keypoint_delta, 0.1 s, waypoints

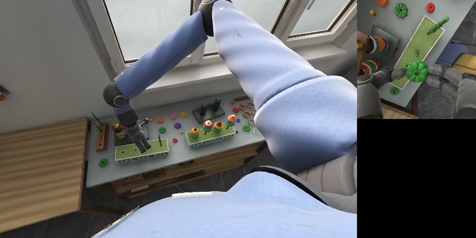R -211 738 352, -1 100 0, 64 0 -77, 46, tips 0 -35 159, 15 33 160, -15 34 160. Base. Head -15 55. Camera 1652, 0 82 57, 100 0 0

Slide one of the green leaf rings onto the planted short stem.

R527509524503501497496501503t500502500i500499500m500498500 B500501500 E501500
